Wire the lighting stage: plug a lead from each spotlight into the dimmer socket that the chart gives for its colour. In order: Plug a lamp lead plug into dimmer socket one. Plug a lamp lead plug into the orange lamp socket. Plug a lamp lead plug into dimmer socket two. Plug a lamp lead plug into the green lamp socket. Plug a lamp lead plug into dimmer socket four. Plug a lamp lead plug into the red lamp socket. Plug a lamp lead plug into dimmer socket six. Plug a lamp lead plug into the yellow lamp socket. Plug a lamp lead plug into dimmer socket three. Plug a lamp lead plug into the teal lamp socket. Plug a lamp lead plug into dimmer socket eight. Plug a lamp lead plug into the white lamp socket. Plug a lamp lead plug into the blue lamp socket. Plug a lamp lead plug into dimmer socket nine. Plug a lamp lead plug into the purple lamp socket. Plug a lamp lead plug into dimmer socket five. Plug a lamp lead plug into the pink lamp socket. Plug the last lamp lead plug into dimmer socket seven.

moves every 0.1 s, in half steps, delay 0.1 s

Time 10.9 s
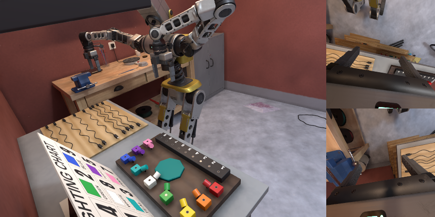C527 R371580581500600500566500425110e401536646 L490580481500600500566500425110e557507463

hold
R500494500 L500494500
R500480500e500482500 L500480500e500482500
R500464500e500464500 L500464500e500464500
R500456500e500456500 L500456500e500456500
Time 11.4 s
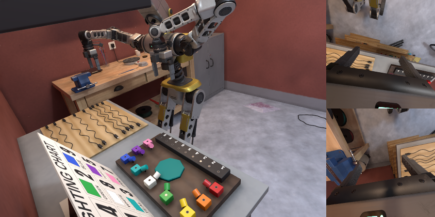C527 R371576581500600500566500425110e401532645 L490576481500600500566500425110e558503463

R500456500e500456500 L500456500e500458500
R500462500e500460500 L500462500e498458498
R500478500e500474500 L500478500e498470498
hold
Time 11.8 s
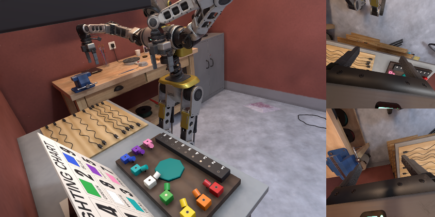C527 R371568581500600500566500425110e401525645 L490568481500600500566500425110e558496463

hold
hold
hold
hold
L500500500 B500500502
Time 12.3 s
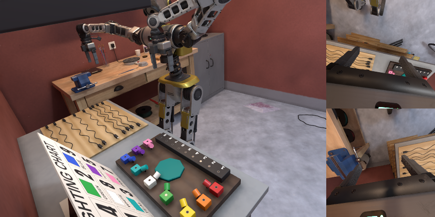C527 R371568581500600500566500425110e401524645 L490568481500600500566500425110e557495463

B500500506
B500500513
B500500521
R500500498 B500500528
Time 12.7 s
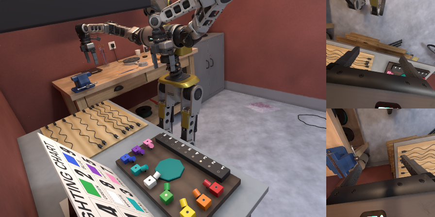C527 R370568577500600500568500427110e399524644 L492568480500600500568500427110e559495464

B500500534
L502500500 B500500540
B500500546
B500500552
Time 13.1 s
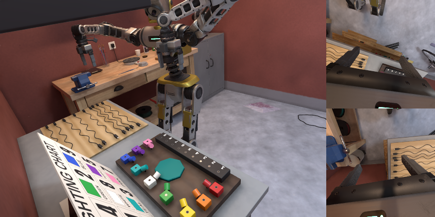C527 R370568560500600500577500436110e390523628 L504568480500600500577500437110e573495473

B500500558
R502500498 B500500563
B500500567
B500500571
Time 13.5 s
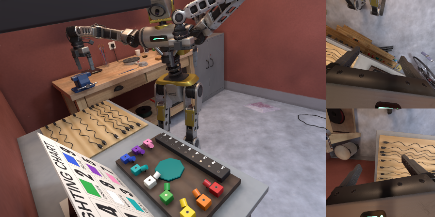C527 R373568538500600500587500450110e382523612 L517568481500600500587500450110e585495483

B500500575
B500500578
B500500580
B500500582
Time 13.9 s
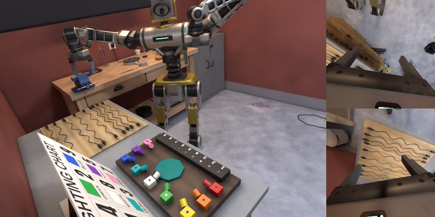C527 R383568509500600500596500471110e375523584 L536568487500600500596500471110e601495504

B500500583
B500500583
B500500583
B500500583
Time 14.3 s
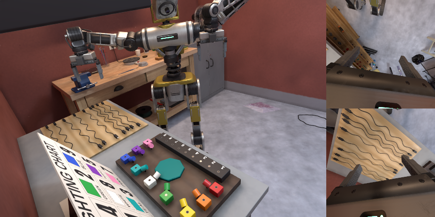C527 R401568480500600500600500496110e374523551 L555568498500600500600500496110e614495531

B500500582
B500500580
B500500578
B500500575
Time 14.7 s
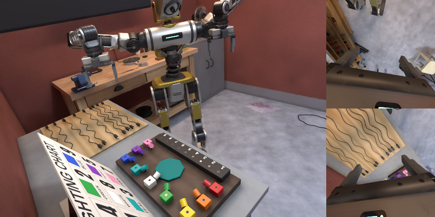C527 R425568458500600500598500521110e382523520 L570568513500600500598500521110e619495560

B500500571
B500500567
B500500562
B500500558
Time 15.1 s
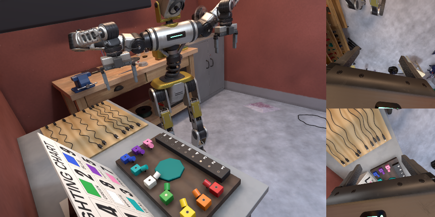C527 R452568443500600500590500543110e398523489 L580568530500600500590500543110e616495590

B500500552
B500500546
R498500500 B500500540
B500500534
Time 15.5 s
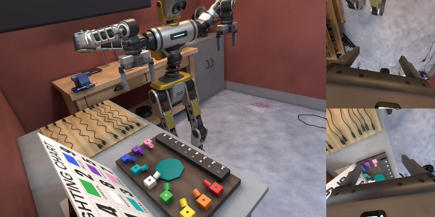C527 R468568437500600500584500555110e407523478 L584568541500600500584500555110e612495603

B500500528
B500500521
B500500513
R498500500 L500500498 B500500506
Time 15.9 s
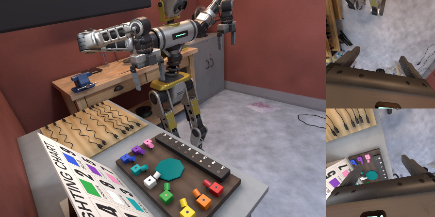C527 R478568435500600500579500561110e415523470 L586568547500600500579500561110e609495613

B504500502
B513500500
B525500500
B536500500
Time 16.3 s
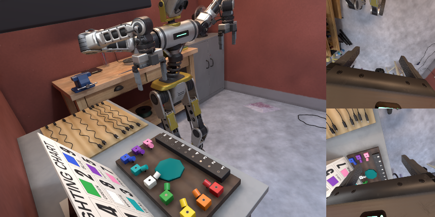C527 R481568432500600500579500562110e417524467 L588568545500600500579500562110e609495612

B545500500
B553500500
B560500501
B564500501
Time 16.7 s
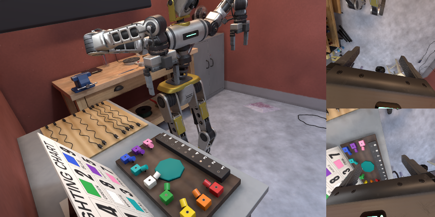C527 R496568413500600500579500562110e433524447 L603568526500600500579500562110e625495592

B565500500
B564500500
B562500500
B557500500
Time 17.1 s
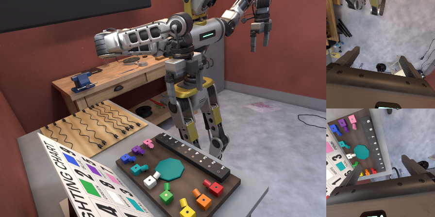C527 R512568393500600500579500562110e447524430 L619568506500600500579500562110e638495575

B550500500
B542500501
B532500501
B521500500
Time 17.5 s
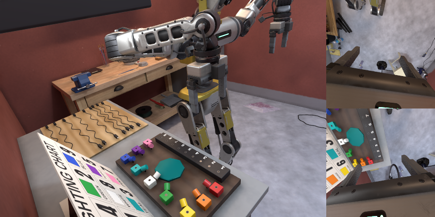C527 R525568376500600500579500562110e461523412 L632568489500600500579500562110e652495557

B509500499
B501500496
B499500488
B500500477
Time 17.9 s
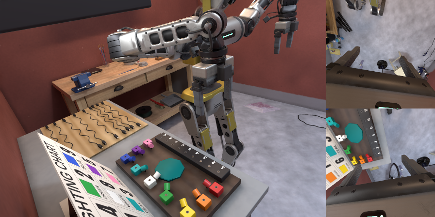C527 R526568374500600500579500561110e464523408 L634568486500600500579500561110e656495552

R500500498 B501500467
R498500498 L500500498 B501500457
B500500449
B500500441
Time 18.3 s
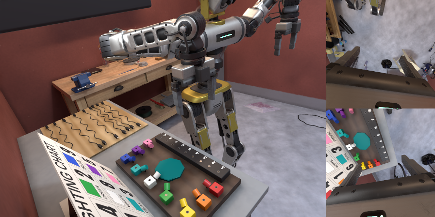C527 R511568377500600500585500552110e455524417 L631568477500600500585500552110e660495542

R498500500 B500500435
L500500498 B500500429
B500500425
B500500422
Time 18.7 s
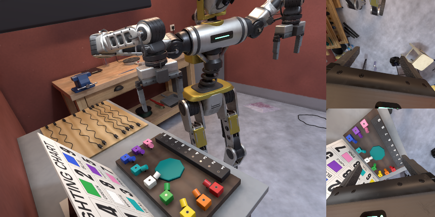C527 R486568388500600500594500533110e439524437 L624568461500600500594500534110e665495520

B500500421
B500500421
B500500423
B500500426
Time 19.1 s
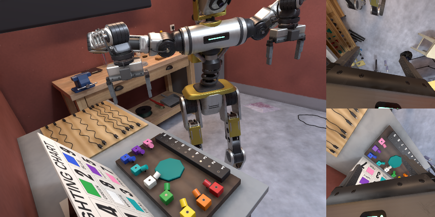C527 R460568407500600500600500510110e427524466 L611568444500600500599500510110e666495492

B500500429
B500500434
B500500441
B500500450
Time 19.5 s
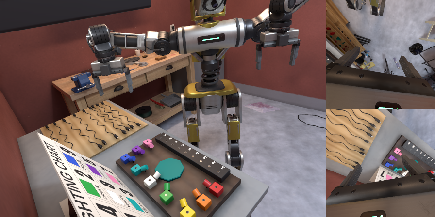C527 R442568428500600500599500489110e421524493 L597568433500600500599500489110e660495467

B500500458
R502500500 B500500467
B500500477
R502500498 B500500488
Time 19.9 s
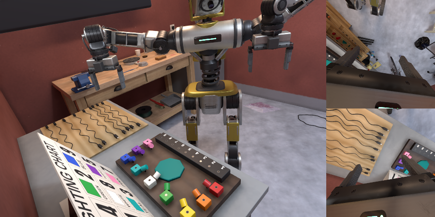C527 R434568441500600500597500477110e421524511 L588568428500600500597500477110e654495453

L502500502
hold
hold
hold
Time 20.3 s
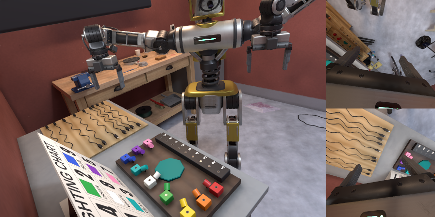C527 R433568442500600500597500476110e421524513 L588568428500600500597500476110e654495451

hold
R500500498
R500502496498504500500
R499506490494506500500
R499508484490510501500
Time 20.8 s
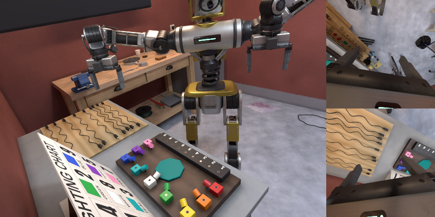C527 R433568442500600499597500474110e421523513 L588568428500600500597500476110e654495451

R498510480486514501500
R498510474484516499500e499508508
R497512468480520500500e500502506
R497512462476522498500e501504508
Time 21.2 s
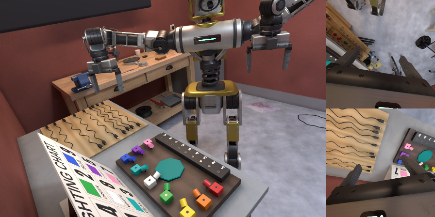C527 R432571436499599486592496462110e421525514 L588568428500600500597500476110e654495451

R499512458474524496500
R500510454469526494500
R504508448467528491500e497520508
R508502445463528489500e499514510
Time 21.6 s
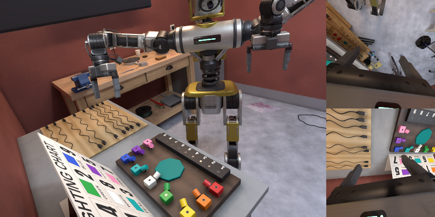C527 R432573426498594465583482447110e421528516 L588568428500600500597500476110e653495451

R511498443461526485500e499516510
R519494440458526479500e498522506
R525488440456524475500e498524506
R531480441455520469500e498524506
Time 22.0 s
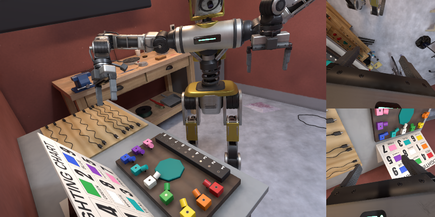C527 R435572414500581442569458441110e420530517 L588568428500600500597500476110e653495451

R538470445453516466500e498528506
R542460448451512466500e498528506
R540446451449504468500e498522506
R537434457448496476500e500510500
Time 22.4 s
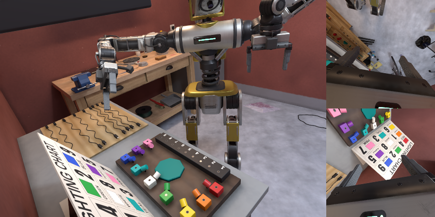C527 R443565403509554417549424456110e420535518 L588568428500600500597500476110e653495451

R533422467447490486500e500498504
R537416481448480498500e500494506
R542414495448472508500e502488502
R551426510453464514500
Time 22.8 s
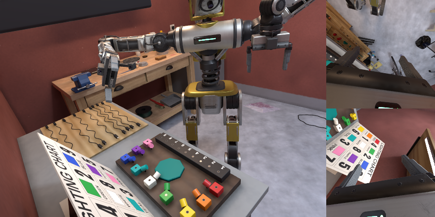C527 R452545397525513404547411500110e420535519 L588568428500600500597500476110e653495451

R564446527461456517500e502488504
R572462542468454521500e502494506
R574482552474452526500e501504508
R571500556478452532500e500506504
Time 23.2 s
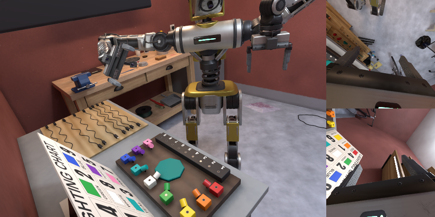C527 R465537403552497414552422534110e421533520 L588568428500600500597500476110e653495451

R567520559485452535500e498508504
R561536563489454539500e500506500
R551548564493456541500e498508504
R539558563498460544500e500508498
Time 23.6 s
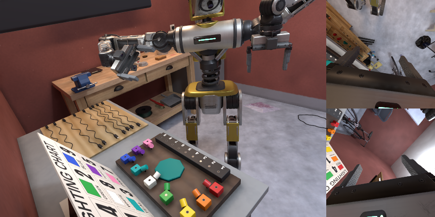C527 R481544418580510441554444563110e421535521 L588568428500600500597500476110e653495451

R525568560502462546500e498510500
R511576557504466548500e498508500
R496576552508470550500e498510496
R484576547510476549500e498508498
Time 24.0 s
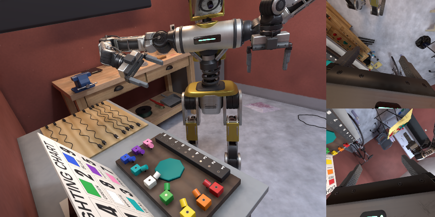C527 R484558429584537460553460575110e421536521 L588568428500600500597500476110e654495451

R471574540510480549500e500506496
R461568535510484549500e498506496
R452562530512488547500e498506496
R448556524512492545500e498506496
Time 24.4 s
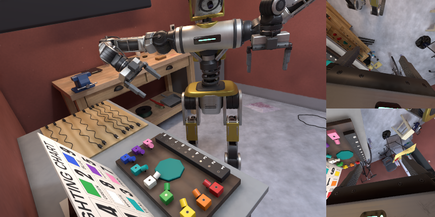C527 R477573438569568476555473579110e421537521 L588568428500600500597500476110e654495451

R443548521510494543500e498506496
R443538517509498541500
R443530513509500537500
R445524510507502536500
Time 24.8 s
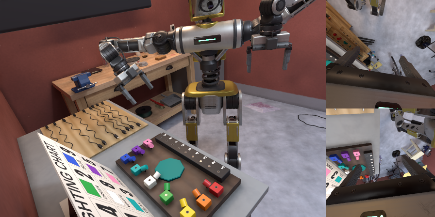C527 R465583442545588484559485580110e421538521 L588568428500600500597500476110e654495451

R449520510507502532500
R456512508506504528500
R462508505504504522500
R468506505503502518500
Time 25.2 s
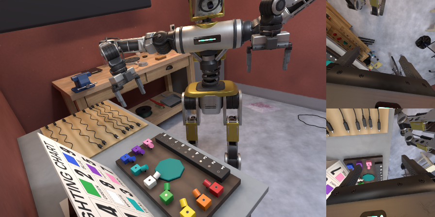C527 R454586444524596487563495578110e420539520 L588568428500600500597500476110e654495451

R474504504503502516500
R482502501501502510500
R490502501500502506500
hold
